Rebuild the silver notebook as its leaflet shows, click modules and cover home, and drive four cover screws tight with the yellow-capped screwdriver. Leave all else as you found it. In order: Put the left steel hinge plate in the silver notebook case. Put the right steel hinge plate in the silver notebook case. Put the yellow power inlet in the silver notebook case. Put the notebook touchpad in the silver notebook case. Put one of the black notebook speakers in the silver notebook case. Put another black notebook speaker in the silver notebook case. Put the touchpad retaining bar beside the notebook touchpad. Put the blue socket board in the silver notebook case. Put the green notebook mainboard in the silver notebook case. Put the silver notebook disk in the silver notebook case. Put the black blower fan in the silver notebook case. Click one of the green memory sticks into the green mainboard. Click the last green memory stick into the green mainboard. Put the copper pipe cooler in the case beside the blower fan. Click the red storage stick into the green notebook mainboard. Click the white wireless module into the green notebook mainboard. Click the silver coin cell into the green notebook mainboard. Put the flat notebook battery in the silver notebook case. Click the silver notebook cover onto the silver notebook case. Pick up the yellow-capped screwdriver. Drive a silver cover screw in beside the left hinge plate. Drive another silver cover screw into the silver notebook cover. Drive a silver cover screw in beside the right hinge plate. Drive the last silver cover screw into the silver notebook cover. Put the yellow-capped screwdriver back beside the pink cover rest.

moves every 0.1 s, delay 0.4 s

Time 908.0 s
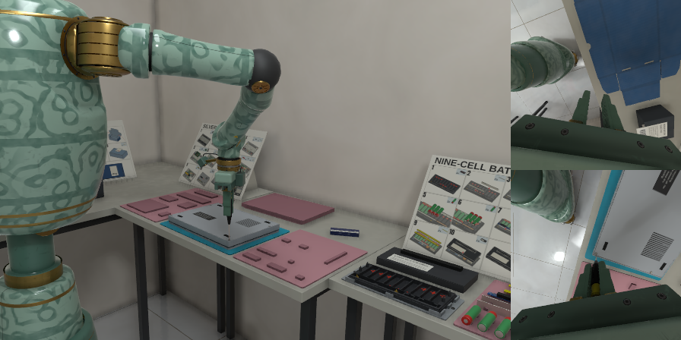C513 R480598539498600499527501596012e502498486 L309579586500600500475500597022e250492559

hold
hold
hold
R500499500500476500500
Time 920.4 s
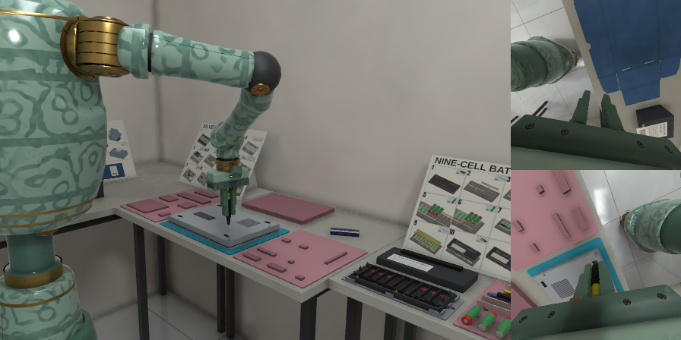C513 R481598538501600499407501464012e502500485 L309579586500600500475500597022e250492559

R499500501500560499500
R500500500501561500500e500498501
R500500500501560500500
R500500500501561500500
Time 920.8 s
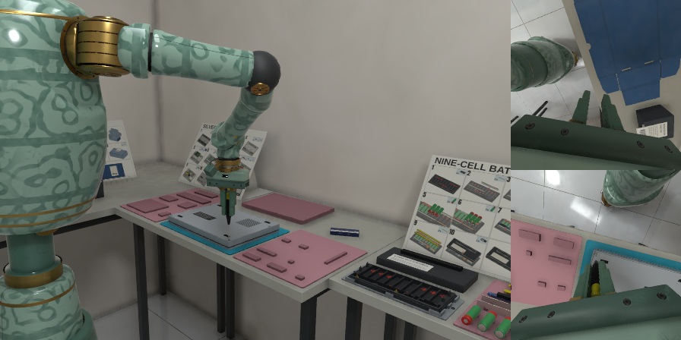C513 R480598539500600498420501560012e502499486 L309579586500600500475500597022e250492559

R500500501501557500500
R500500500501537500500
R500500500
hold
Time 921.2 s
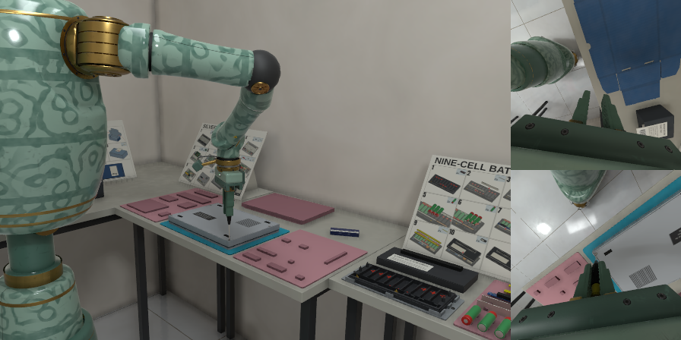C513 R480598539499600499496501600012e502499486 L309579586500600500475500597022e250492559

hold
hold
R500499500500475500500
R500498499500451500500e500498501
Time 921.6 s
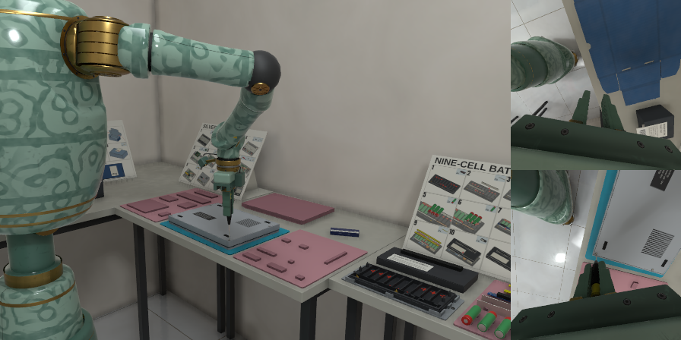C513 R480598539499600500528501596012e502499486 L309579586500600500475500597022e250492559

R500497498500441500500
R500497499499440500500
R500499499499439500500
R500500500499439500500
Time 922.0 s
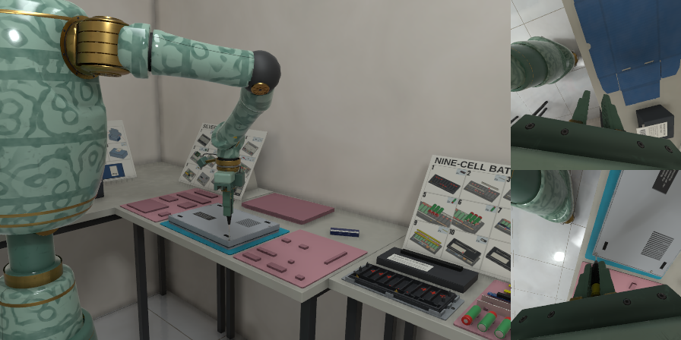C513 R480598539499600500504500600012e502499486 L309579586500600500475500597022e250492559

R501500499499440500500e500499501
R501499499499444500500
R500499499500464500500
hold
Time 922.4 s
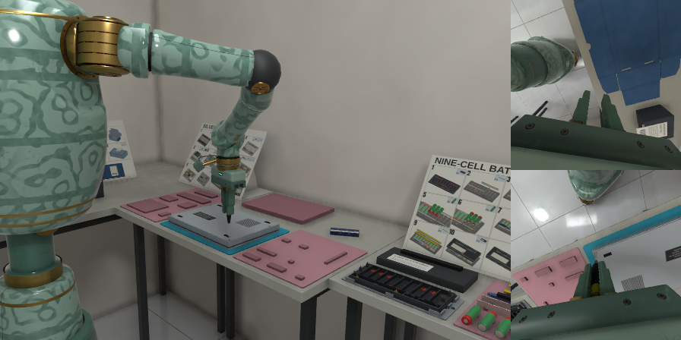C513 R480597539499600498419500558012e502499485 L309579586500600500475500597022e250492559

R500500500
R500500500500500500500
hold
hold
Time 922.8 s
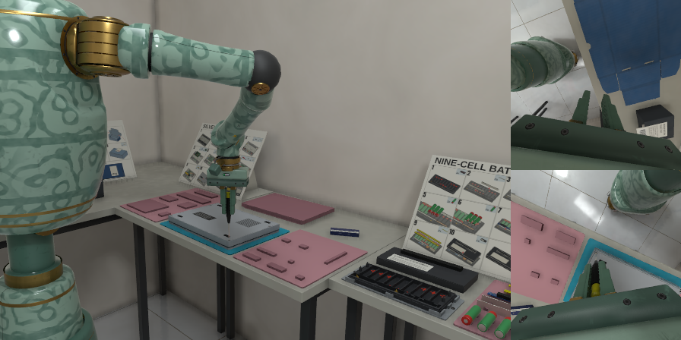C513 R481597538500600498400500508012e502499485 L309579586500600500475500597022e250492559

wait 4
R501500500500475500500
R501500500500450499500
R501500499500440499500
R501500499499440499500e500499501
R501500500499439500500
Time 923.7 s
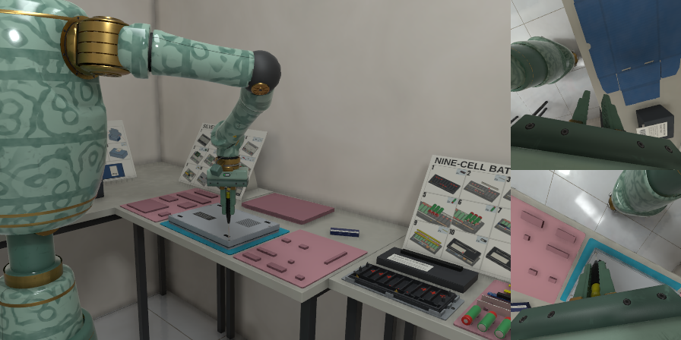C513 R481597539500600498400500495012e502499485 L309579586500600500475500597022e250492559

R500500501500439500500
R500500500500440500500
R500500500500439500500e500499500
R500500501500439500500
